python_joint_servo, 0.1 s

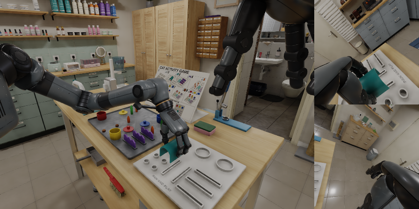R joints 89 67 -54 84 -103 85 -144, 650 -169 1263, 0 -1 -100, 100 0 0, 96, tips 17 -13 122, 29 106 123, 6 107 125, -18 107 121. L joints 29 37 -25 107 57 -75 -12, 604 125 955, -1 0 -100, -59 81 1, 46, tips 17 -16 124, 26 -79 125, 6 -79 125, -14 -42 56. Torso joints 700. Camera 493 -353 1319, 11 92 -38, 99 -12 -1
right.servo_j([1.560, 1.174, -0.947, 1.462, -1.790, 1.478, -2.515])
right.gripper.move(0.096)
right.move_thumb(0.017, -0.013, 0.122)
right.move_index(0.029, 0.106, 0.123)
right.move_middle(0.006, 0.107, 0.125)
right.move_ring(-0.018, 0.107, 0.121)
left.servo_j([0.511, 0.651, -0.438, 1.862, 0.994, -1.313, -0.207])
left.gripper.move(0.046)
left.move_thumb(0.017, -0.016, 0.124)
left.move_index(0.026, -0.079, 0.125)
left.move_middle(0.006, -0.079, 0.125)
left.move_ring(-0.014, -0.042, 0.056)
torso.move(0.700)

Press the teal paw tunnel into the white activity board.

right.servo_j([1.561, 1.173, -0.947, 1.463, -1.790, 1.479, -2.514])
left.servo_j([0.529, 0.601, -0.491, 1.822, 0.946, -1.269, -0.198])
left.gripper.move(0.031)
left.move_thumb(0.020, -0.045, 0.117)
left.move_index(0.025, -0.064, 0.123)
left.move_middle(0.006, -0.064, 0.121)
left.move_ring(-0.013, -0.042, 0.057)
